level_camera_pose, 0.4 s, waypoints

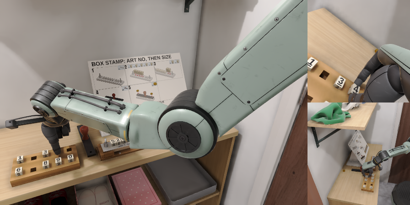R -309 458 575, -1 100 2, -40 -2 92, 7, tips 20 36 148, 21 72 150, 8 53 86, -13 48 76. Camera 508, 1 45 89, 100 -3 0
R423615394499600502460498592007t500500500i500500500m500500500r500500500

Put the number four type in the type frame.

R431605396499600502460498592000t501511497i502488497m500500493r500501495
